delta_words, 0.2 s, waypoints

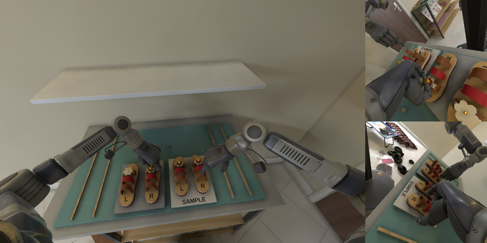R 119 530 277, 0 100 0, -99 0 -12, 43, tips 15 7 125, 15 87 125, 7 43 74, -10 40 66, -22 39 59. L -137 580 322, 0 100 0, -92 0 39, 3, tips 18 -34 106, 18 -60 108, 7 -43 67, -10 -40 59, -21 -40 53. Base. Camera 669, 0 68 73, 100 0 0

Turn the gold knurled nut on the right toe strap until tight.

R right 0 tipaway 0 open 1t500499500m500500500r500500500l500500500 L right 1 near 2 cw 22 open 2t500502500i500498500m500500499r500500500l500500500 B500500500
